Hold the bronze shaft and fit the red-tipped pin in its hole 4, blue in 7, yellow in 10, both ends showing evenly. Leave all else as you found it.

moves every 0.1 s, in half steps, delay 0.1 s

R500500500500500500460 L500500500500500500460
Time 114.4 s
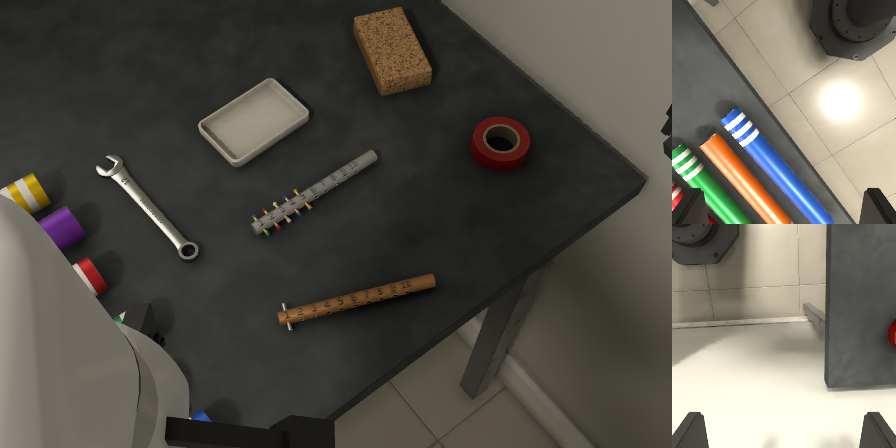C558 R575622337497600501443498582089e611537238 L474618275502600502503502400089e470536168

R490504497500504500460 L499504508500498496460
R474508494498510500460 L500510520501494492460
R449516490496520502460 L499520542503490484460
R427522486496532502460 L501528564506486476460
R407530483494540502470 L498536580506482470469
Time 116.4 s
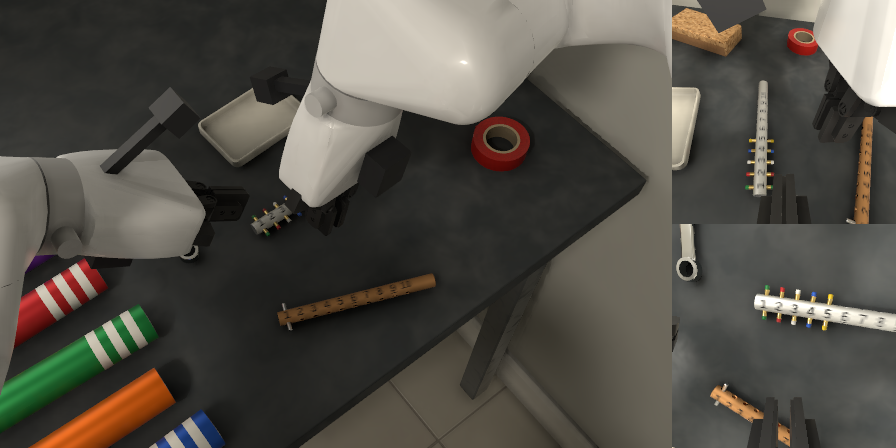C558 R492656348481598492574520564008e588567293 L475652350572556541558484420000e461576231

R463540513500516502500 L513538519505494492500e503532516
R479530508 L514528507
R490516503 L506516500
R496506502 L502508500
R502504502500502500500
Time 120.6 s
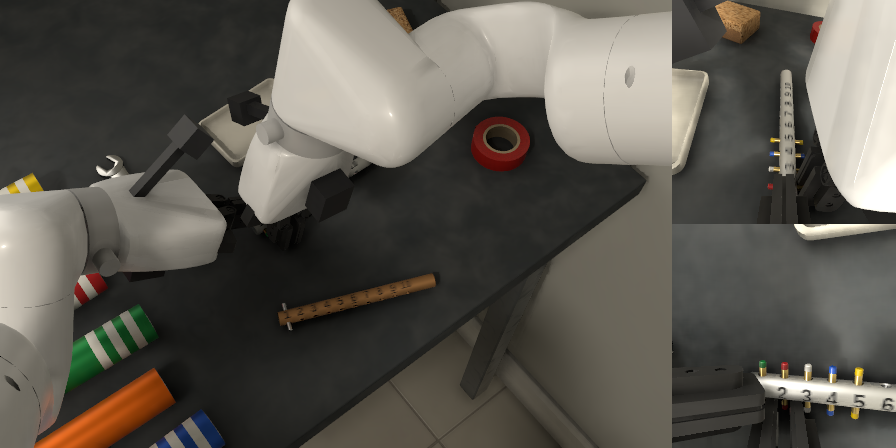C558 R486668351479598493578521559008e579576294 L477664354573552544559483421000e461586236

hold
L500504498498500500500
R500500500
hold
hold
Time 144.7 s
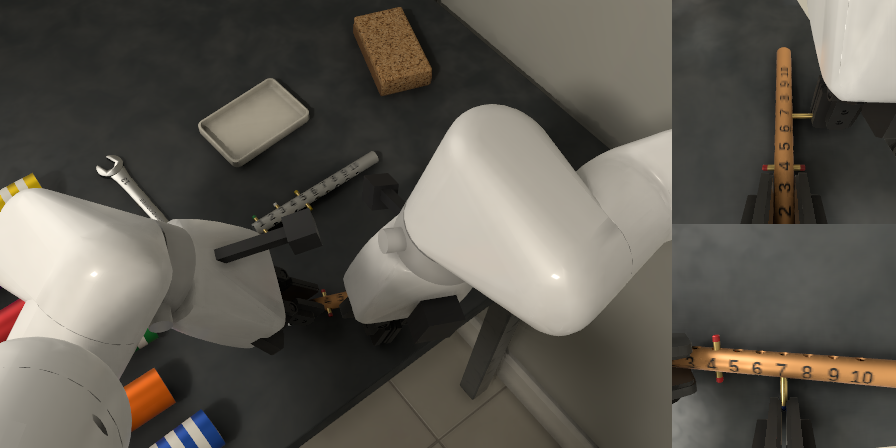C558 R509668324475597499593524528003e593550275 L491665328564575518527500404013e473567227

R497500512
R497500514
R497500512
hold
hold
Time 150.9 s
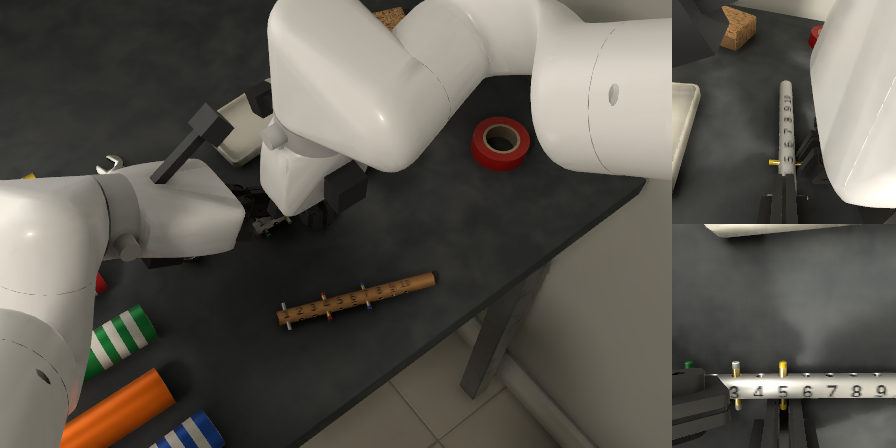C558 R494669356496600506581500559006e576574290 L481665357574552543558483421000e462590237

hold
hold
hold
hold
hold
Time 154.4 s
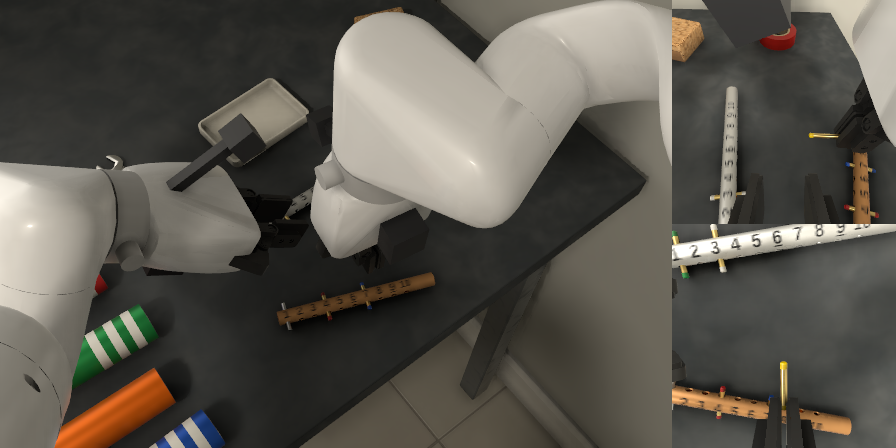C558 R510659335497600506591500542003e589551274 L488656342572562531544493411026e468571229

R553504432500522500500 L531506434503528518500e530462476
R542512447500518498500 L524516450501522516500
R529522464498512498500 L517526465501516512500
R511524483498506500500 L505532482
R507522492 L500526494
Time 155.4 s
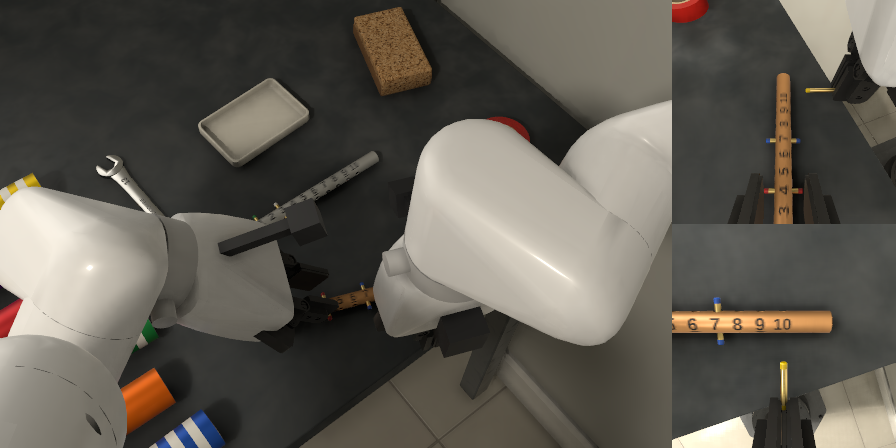C558 R520664321498600506596500527003e594546267 L494662329568571519527500404026e472567227

R500506502 L500506500
R500512506 L500512500
R499518508 L500520500
R497518510500498500500 L500522500
R497518508 L500520502
R500516506500498500500 L500516502
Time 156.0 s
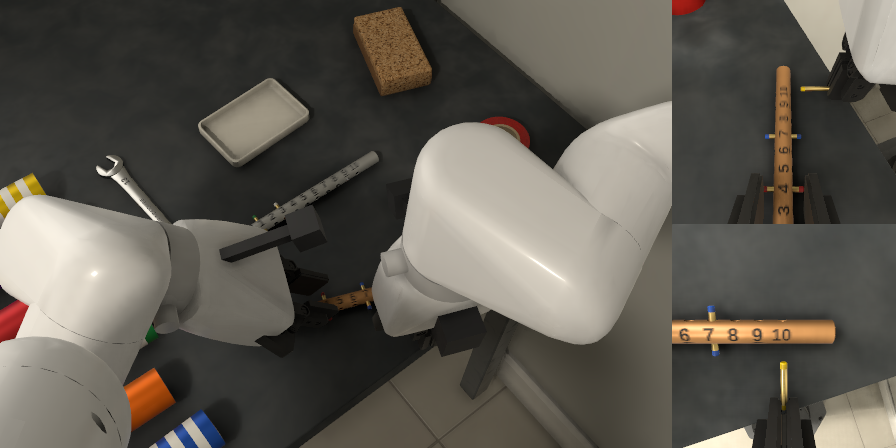C558 R520668323498600506596500528003e591548270 L494666329568571519527500404026e472569228

L500510500
hold
hold
L500500500500500500474
hold
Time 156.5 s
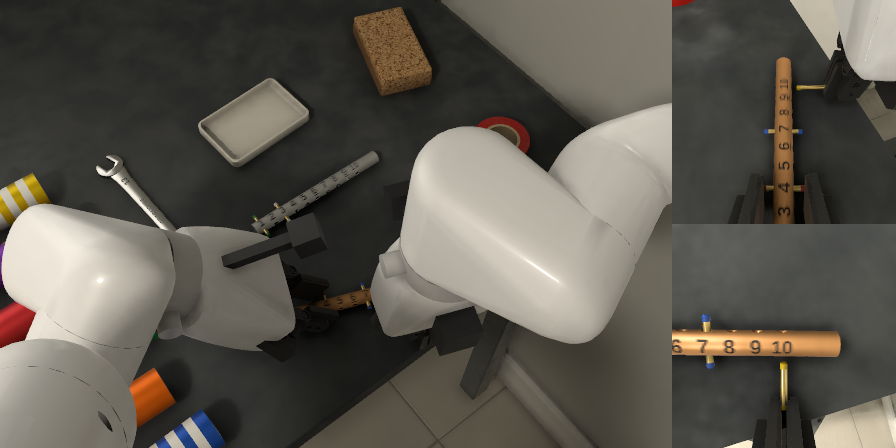C558 R520669323498600506596500529003e591548270 L494668329568571519527500404026e472570229

hold
hold
hold
hold
R498500502
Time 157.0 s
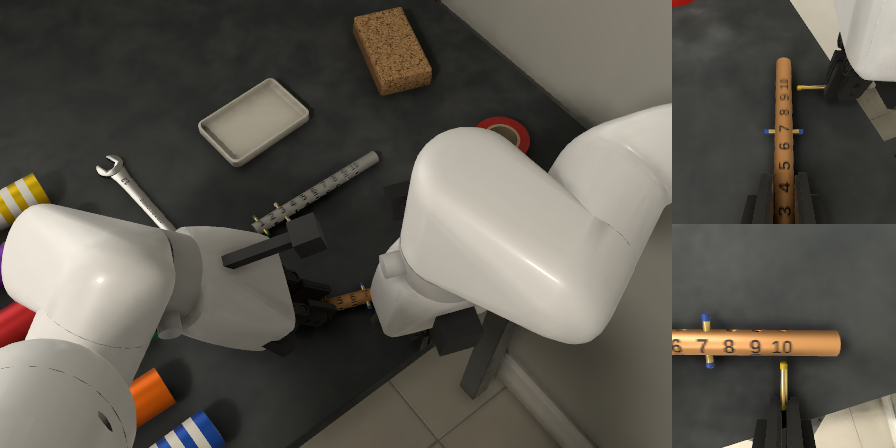C558 R520669323498600506596500529003e591548270 L494668329568571519527500404013e472570229

R498500506
hold
R500500506
R498500506
R498500506
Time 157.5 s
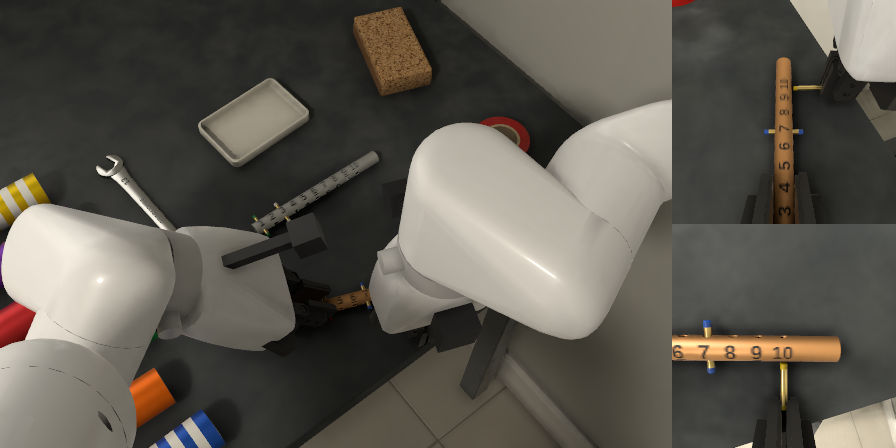C558 R520669324498600506596500529003e591548271 L494668329568571519527500404013e472570229

R498500506
R500500506 L500500500
R497500510
hold
R500500506
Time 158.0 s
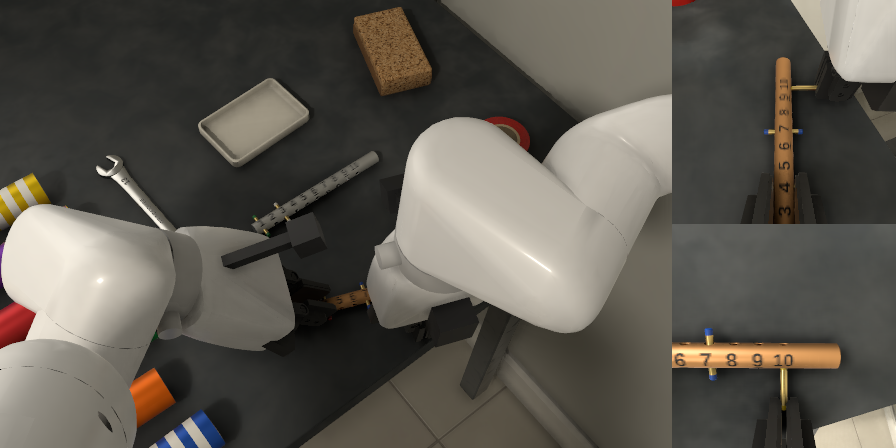C558 R519669326498600506596500529003e590549272 L494668329568571519527500404013e472570229

hold
hold
R498500504
R497500510
R497500514
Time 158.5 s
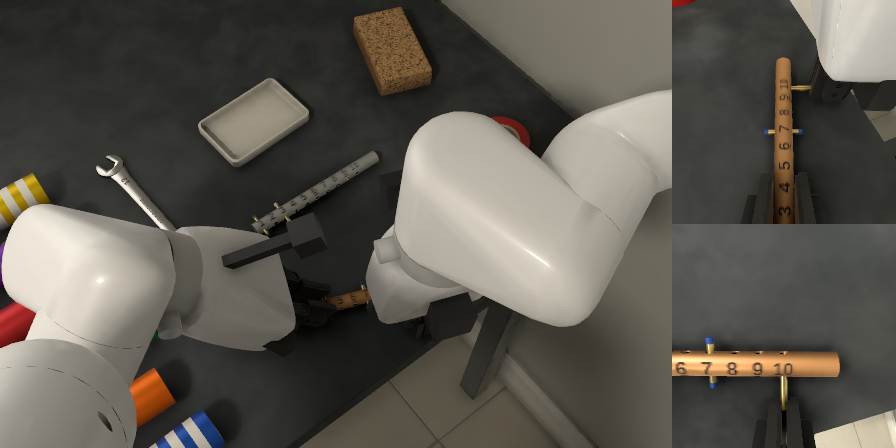C558 R519669327498600506596500529003e590549272 L494668329568571519527500404013e472570229

R497500516
R497500514
R497500512
hold
hold
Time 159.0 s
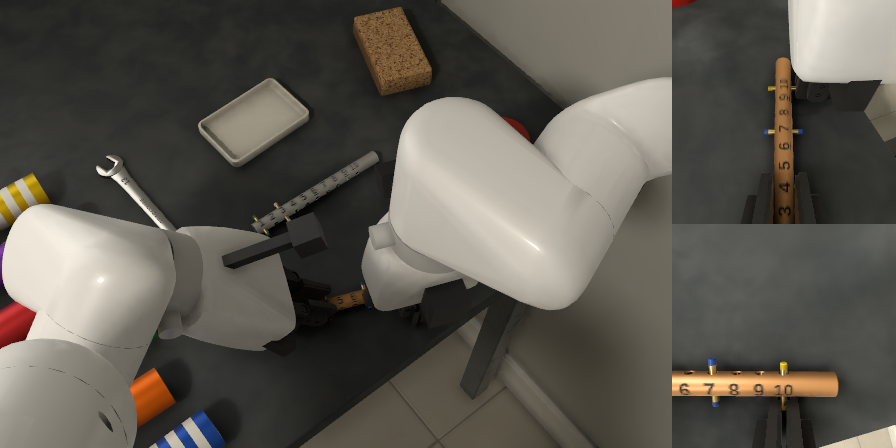C558 R518669330498600506596500529003e589550273 L494668329568571519527500404013e472570229

hold
R500500500500498500510
hold
R500500500500500500500
hold
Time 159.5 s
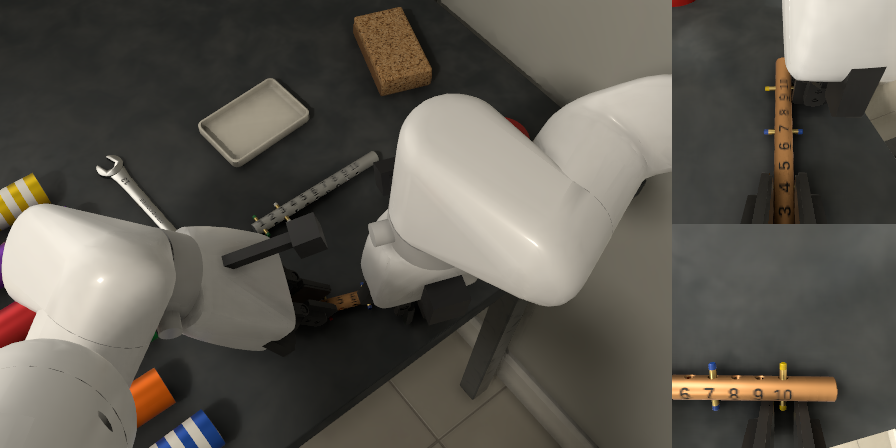C558 R518669330498600506596500530016e589550274 L494668329568571519527500404013e472570229

hold
R500502498500500500492
hold
hold
hold
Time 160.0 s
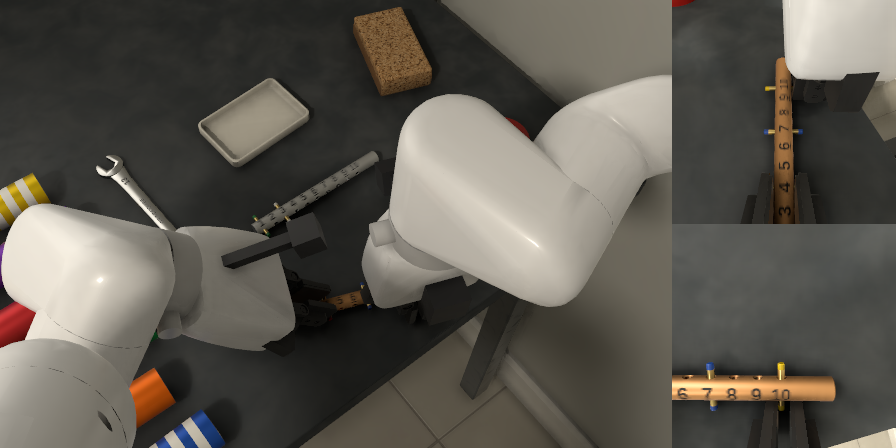C558 R518669330498600506596500529006e589550273 L494668329568571519527500404013e472570229

hold
L500500500500500500512
hold
hold
hold
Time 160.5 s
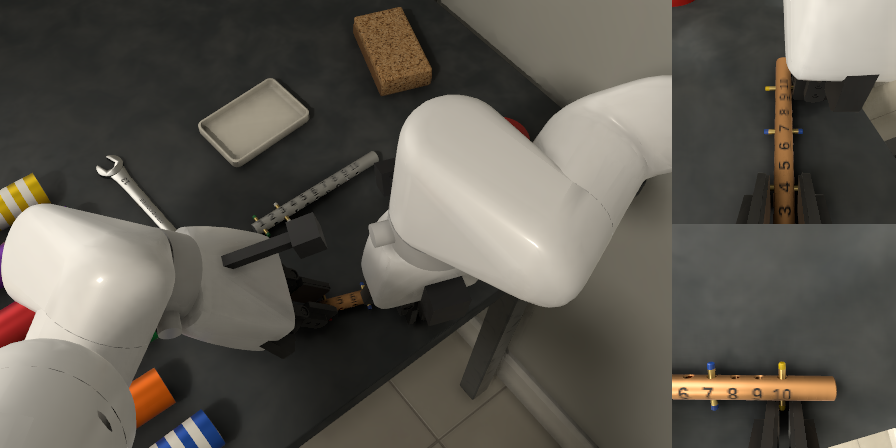C558 R518669330498600506596500529006e589550273 L494668329568571519527500404025e472570229

R500490500 L500490500
R500474500 L500476500
R504448504 L498452500
R516426507 L496432500
R527418510500500500540 L496422500500500500540
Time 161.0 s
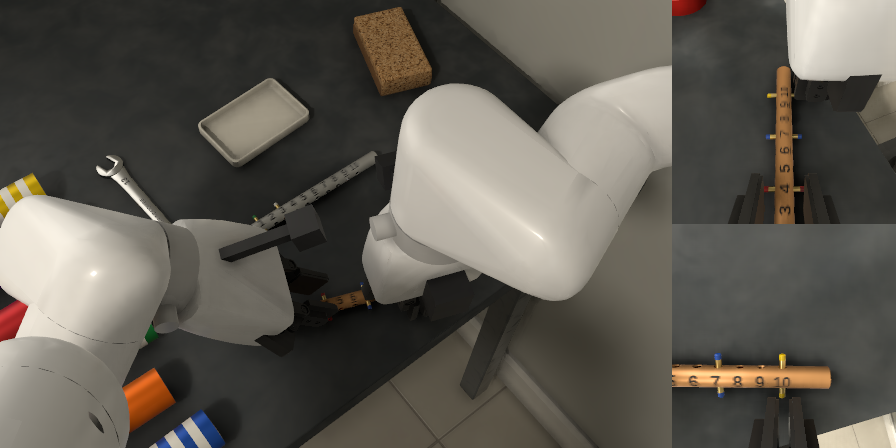C558 R519663330498600506596500529006e593547270 L494662329568571519527500404025e472566226

R537426511500500500540 L496426498500500500540
R533446511498500500540 L496446498498500500540
R527462508500500500540 L496460498500500500540
R514478505500500500540 L498474502500500500528
R506492500500500498538
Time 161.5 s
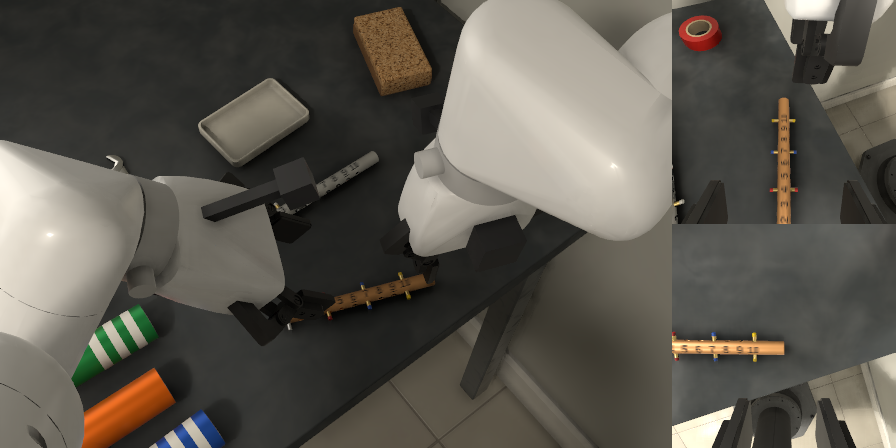C558 R526648332497600507596501529060e600542264 L493647329568571520528500404086e472560221

R502498502
hold
hold
hold
hold
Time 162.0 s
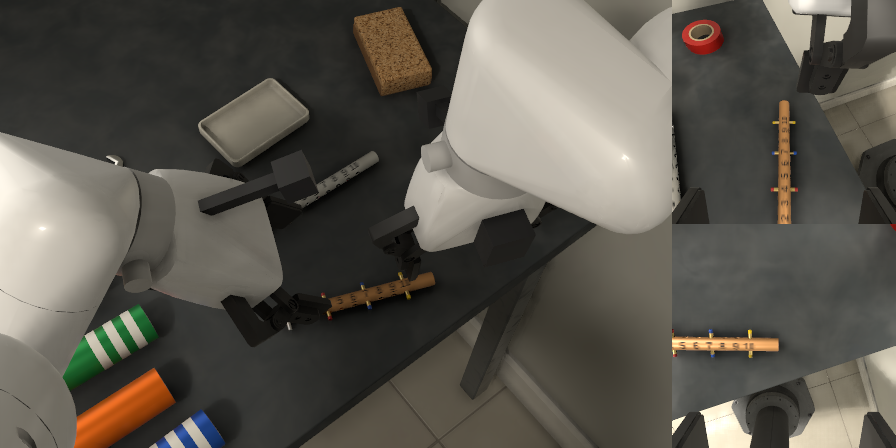C558 R526647332498600507596500529089e600542264 L493646329568571519528500404088e472560221

hold
hold
hold
hold
hold
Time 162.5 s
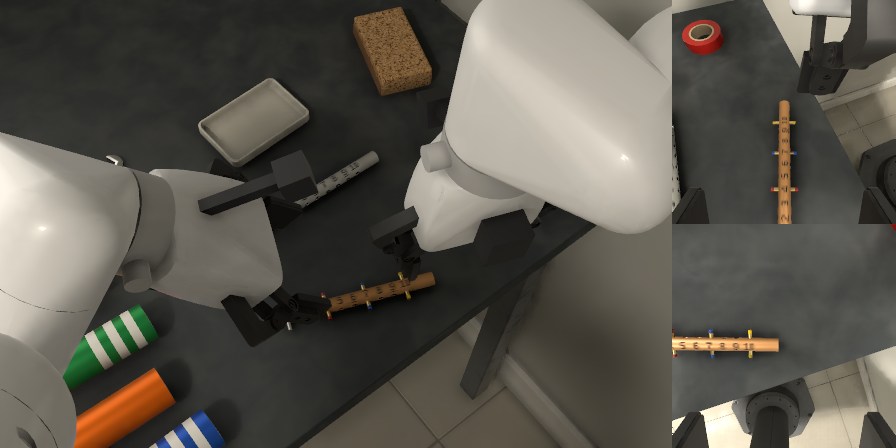C558 R526647332498600507596500529089e600542264 L493646329568571519528500404088e472561221

hold
hold
hold
hold
hold
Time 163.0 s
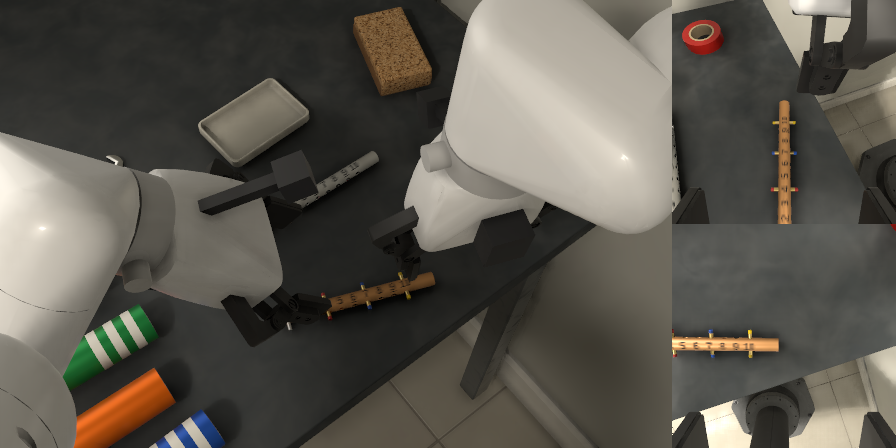C558 R526647332498600507596500529089e600542264 L493646329568571519528500404088e472561222

done
